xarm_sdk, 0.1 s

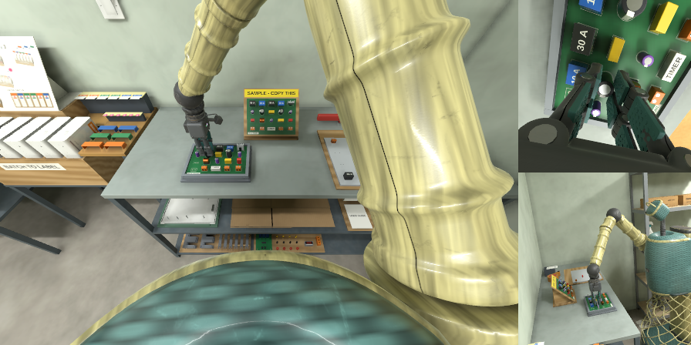R 687 166 61, 0 -1 -100, -100 7 0, 18. Base. Camera 127 -6 554, 65 -5 -76, -7 -100 0
arm.set_servo_cartesian([686.8, 165.7, 61.2, 179.9, -0.5, -94.3])
arm.set_gripper_position(138)
base.move(0.0, 0.0, 0.0)

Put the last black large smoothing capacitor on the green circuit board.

arm.set_servo_cartesian([687.1, 166.7, 64.0, 179.8, -0.5, -94.2])
arm.set_gripper_position(2)
base.move(0.0, 0.1, 0.0)
